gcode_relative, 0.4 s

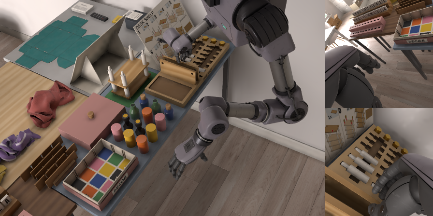R 74 -421 141, 10 7 -99, -80 -59 -12, 17, tips 15 31 124, 22 63 125, 5 62 125, -11 40 66, -27 37 59. L 333 300 322, -6 7 -100, -99 13 7, 96, tips 15 12 123, 26 -105 124, 5 -106 125, -16 -106 122, -40 -102 103. Base. Camera 564 931 1377, -17 -65 -75, -93 35 -9

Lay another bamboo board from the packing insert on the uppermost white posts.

T1 G91 G1 X-0.2 Y-0.1 Z-9.0 A0.2 B-0.1 C0.0 S16.9
